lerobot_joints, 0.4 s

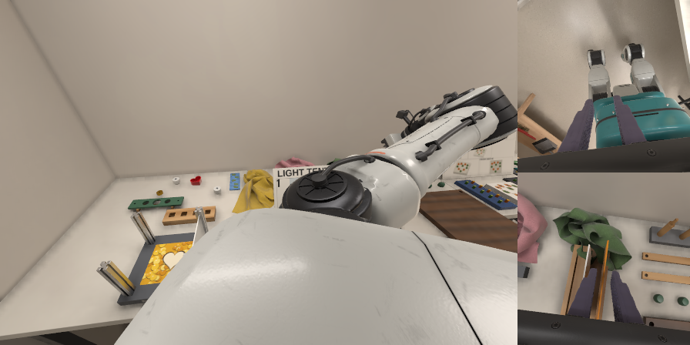R joints 70 141 -124 42 -21 54 -51, -240 -833 149, 16 -44 -88, -94 -35 0, 25. L joints 107 32 -80 115 131 -101 -89, 259 94 278, -34 0 -94, 0 -100 0, 34. Torso joints 354. Base. Head -75 35. Camera 93 -85 540, 21 -79 -57, -97 -26 0
{"right_j1.pos": 69.9, "right_j2.pos": 140.7, "right_j3.pos": -123.7, "right_j4.pos": 42.4, "right_j5.pos": -21.3, "right_j6.pos": 54.2, "right_j7.pos": -50.6, "right_grip.pos": 19, "left_j1.pos": 106.8, "left_j2.pos": 31.7, "left_j3.pos": -80.1, "left_j4.pos": 115.3, "left_j5.pos": 131.5, "left_j6.pos": -100.6, "left_j7.pos": -89.3, "left_grip.pos": 27, "t1.pos": 354.1, "forward.pos": 0.0, "left.pos": 0.0, "turn_left.pos": 0.0, "pan.pos": -74.9, "tilt.pos": 35.0}

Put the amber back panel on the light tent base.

{"right_j1.pos": 74.9, "right_j2.pos": 139.8, "right_j3.pos": -126.6, "right_j4.pos": 41.8, "right_j5.pos": -22.6, "right_j6.pos": 51.3, "right_j7.pos": -51.6, "right_grip.pos": 19, "left_j1.pos": 106.7, "left_j2.pos": 31.7, "left_j3.pos": -80.1, "left_j4.pos": 115.3, "left_j5.pos": 131.4, "left_j6.pos": -100.6, "left_j7.pos": -89.4, "left_grip.pos": 27, "t1.pos": 354.1, "forward.pos": 0.0, "left.pos": 0.0, "turn_left.pos": 0.0, "pan.pos": -74.8, "tilt.pos": 35.0}
